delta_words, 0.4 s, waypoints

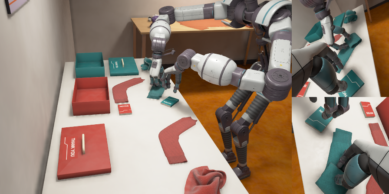R 105 746 1623, 26 89 38, -51 47 -72, 22, tips 21 37 153, 30 79 155, 6 79 154. L 164 697 1432, -1 100 1, 62 1 -78, 41, tips 21 -28 154, 30 -88 155, 6 -89 155. Base. Camera 789, 1 47 88, 100 -2 0

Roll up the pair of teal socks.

R left 3 down 1 near 5 tipnear 6 tipleft 4 open 9t500494500i500505500m500506500 L right 0 open 1t500500500i500501500m500500500
